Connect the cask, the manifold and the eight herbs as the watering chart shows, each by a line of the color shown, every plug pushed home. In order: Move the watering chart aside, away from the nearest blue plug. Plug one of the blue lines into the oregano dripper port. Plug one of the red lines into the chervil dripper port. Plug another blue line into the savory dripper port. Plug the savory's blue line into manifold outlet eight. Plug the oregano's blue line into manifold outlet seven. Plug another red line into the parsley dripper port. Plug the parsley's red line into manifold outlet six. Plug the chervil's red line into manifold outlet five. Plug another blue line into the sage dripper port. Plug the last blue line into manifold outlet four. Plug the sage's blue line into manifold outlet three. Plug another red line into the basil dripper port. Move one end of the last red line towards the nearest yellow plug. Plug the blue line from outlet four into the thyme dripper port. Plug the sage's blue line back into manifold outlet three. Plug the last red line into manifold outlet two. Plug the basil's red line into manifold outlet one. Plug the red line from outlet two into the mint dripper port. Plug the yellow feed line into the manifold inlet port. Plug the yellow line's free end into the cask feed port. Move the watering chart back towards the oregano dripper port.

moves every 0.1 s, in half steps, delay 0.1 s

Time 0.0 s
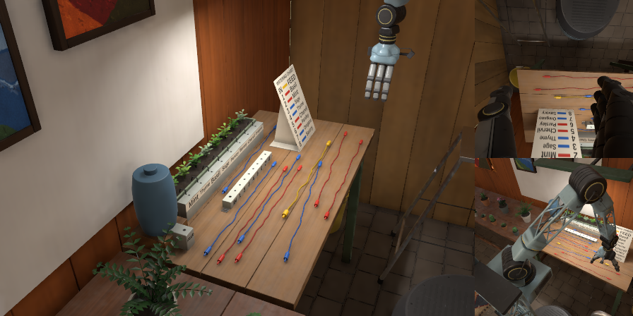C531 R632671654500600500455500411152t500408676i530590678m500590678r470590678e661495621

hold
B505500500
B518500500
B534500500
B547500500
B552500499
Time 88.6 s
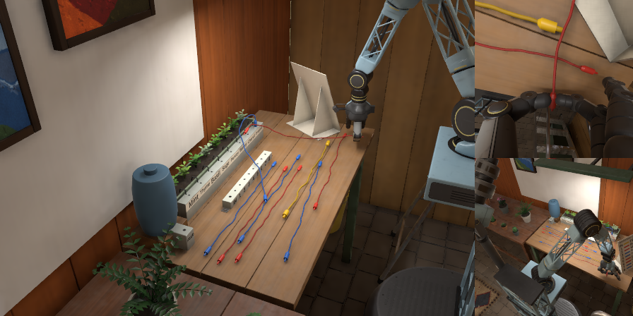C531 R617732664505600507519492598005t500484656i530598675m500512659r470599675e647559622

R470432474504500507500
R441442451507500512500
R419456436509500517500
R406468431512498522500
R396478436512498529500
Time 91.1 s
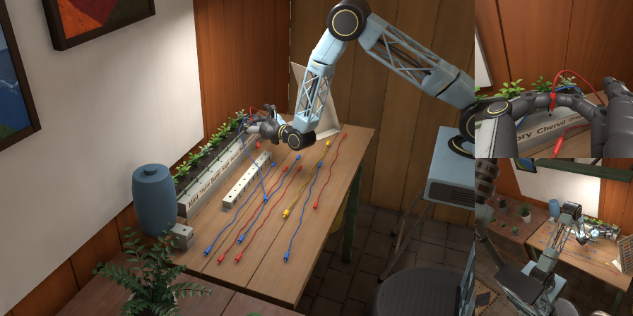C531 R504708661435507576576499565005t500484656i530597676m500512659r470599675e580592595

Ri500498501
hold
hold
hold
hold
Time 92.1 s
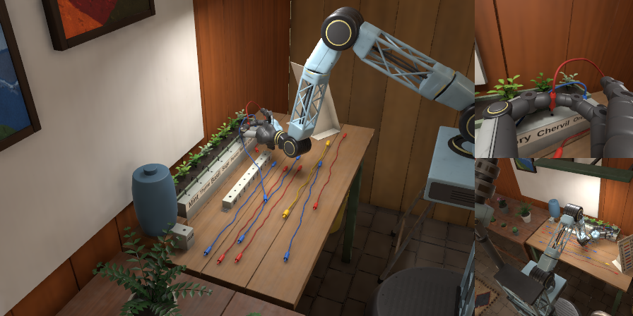C531 R502712663436504577577499564004t500483656i530595677m500511660r470599675e577598596

R499508502
R499514504
R499516504
R499512502
R499508502
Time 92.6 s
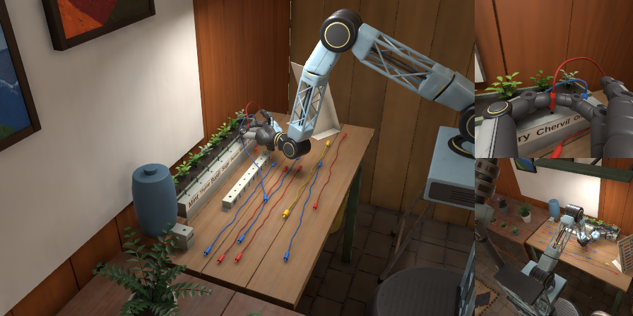C531 R502714663436504577577499564004t500483656i530595677m500511660r470599675e577600597

R499508502
R499508502
R500508500e493506494
R500508500
R501508498
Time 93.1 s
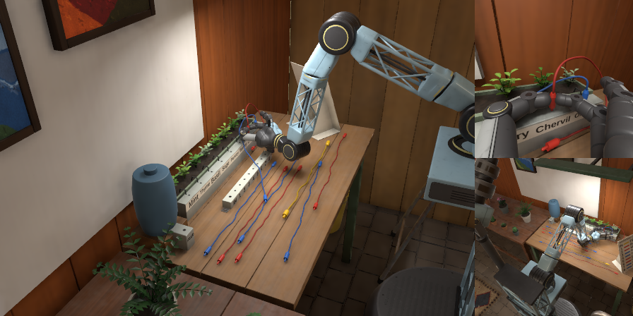C531 R502716663436504577577499564004t500483656i530595677m500511660r470599675e576602597

R500508500
hold
hold
hold
hold
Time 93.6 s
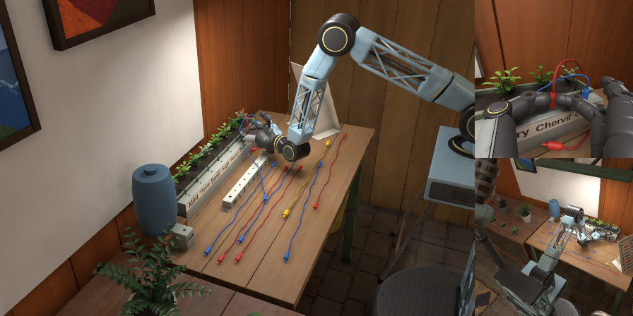C531 R502717663436504577577499564004t500483656i530595677m500511660r470599675e575603597

hold
hold
hold
hold
hold
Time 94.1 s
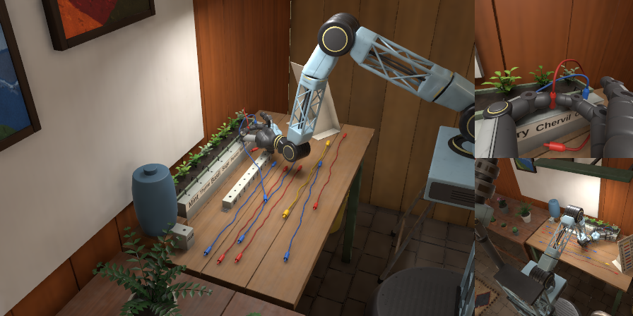C531 R502717663436504577577499564004t500483656i530595677m500511660r470599675e575603597

hold
R500508500
R500512500
R500516500
R500518500
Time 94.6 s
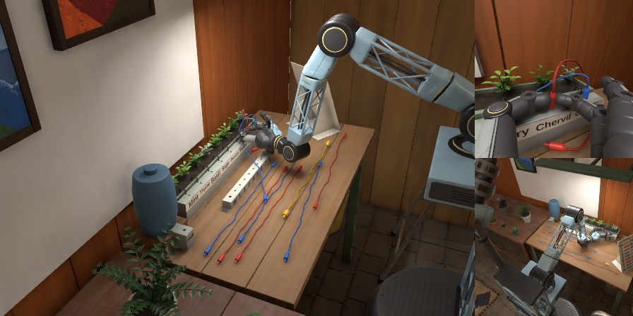C531 R502718663436504577577499564004t500483656i530595677m500511660r470599675e575603597

R500522500
R501522498
R502518499
hold
hold
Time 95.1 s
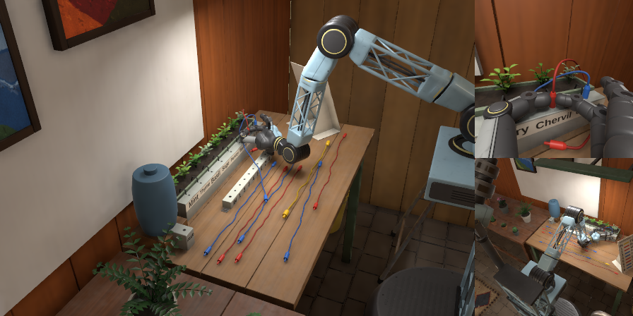C531 R502719664436504577577500564004t500484656i530595677m500511660r470599675e574605597

hold
R501516498
Rt500513493m500478486
hold
hold
R501508498t500511494i500503498m500480487r500502498
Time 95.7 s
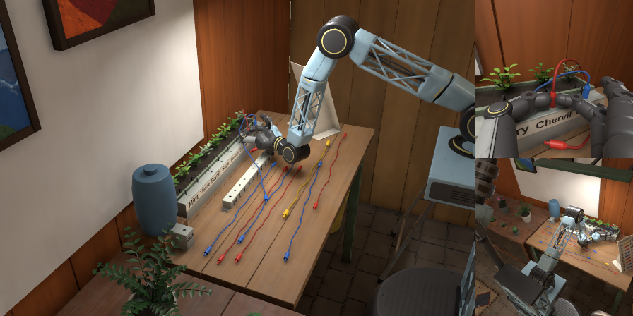C531 R502719663436504577577500564004t500484656i530595677m500511660r470599675e574605597

R501502498t500504498i500514492m500491494r500512493
R501500498t500496501i500517491m500504499r500520487
R503498497501500498500t500494502i500522486m500509500r500521485
R513488485497498495500t500493502i500517488m500509500r500515488
R525474472493496490500t500494501i500512490r500508493
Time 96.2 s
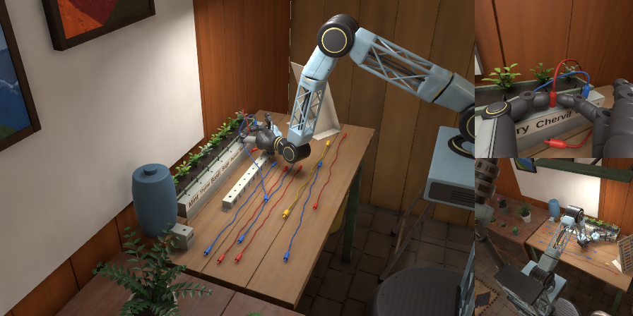C531 R502719663436506577577499564013t500480658i530615665m500517660r470619662e575604597

R532464463487494480500t500497500m500502500
R534464464481492472500t500499500i500503497
R533468472477490466500t500501500
R536474485473488459500e588390497
R532482505473488457500
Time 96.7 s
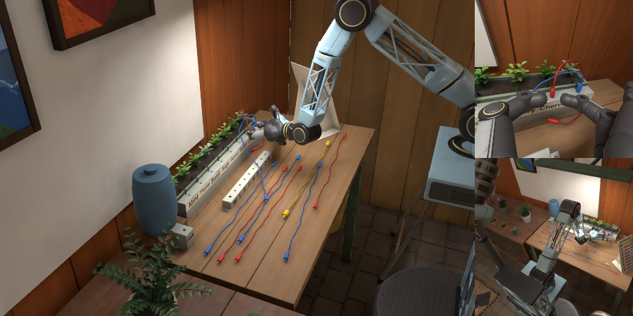C531 R510711655435530570571493570021t500477658i530624657m500521660r470624657e586583593

R523496528474488455500
R512510543476490455500
R512512551478492456500
R514510552479492456500
R513516550479492456500
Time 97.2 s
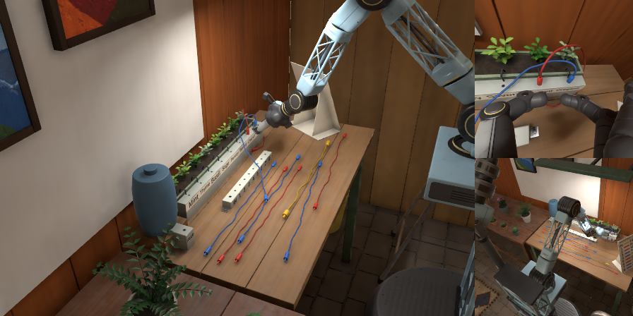C531 R515713663448566554560483578020t500477658i530624657m500521660r470625657e600568593

R507534548480494455500
R499546539484496462500
R490546520492498477500
R493540508
R495522503
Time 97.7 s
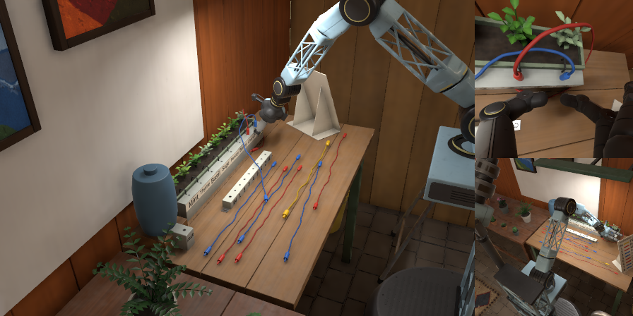C531 R516723672467584543550478583020t500477658i530624657m500521660r470625657e589575585

hold
R501500498500500500500
hold
hold
hold
hold
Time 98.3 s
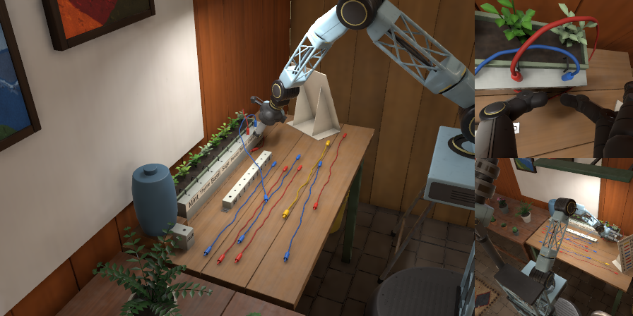C531 R516724672468584543551477583020t500477658i530624657m500521660r470625657e586578585

R496524501
R491548502
R491560502
R493550504
R498540501
